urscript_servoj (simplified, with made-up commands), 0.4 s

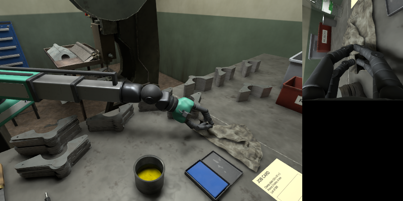R joints 1 147 147 10 -28 147, 1040 -2 814, 88 6 -47, -40 -40 -82, 0, tips 18 -2 147, 18 7 148, -18 16 145, -18 1 144. Torso joints 599. Camera 899 -538 1220, -12 85 -52, 99 14 -1
servoj([0.0227, 0.147, 0.147, 0.1781, -0.4935, 2.5586])
rq_move(255)
set_thumb([0.018, -0.002, 0.147])
set_index([0.018, 0.007, 0.148])
set_middle([-0.018, 0.016, 0.145])
set_ring([-0.018, 0.001, 0.144])
set_torso([0.599])

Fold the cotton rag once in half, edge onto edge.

rq_move(225)
set_thumb([0.018, -0.017, 0.146])
set_index([0.018, 0.017, 0.146])
set_middle([-0.018, 0.017, 0.146])
set_ring([-0.018, -0.018, 0.146])
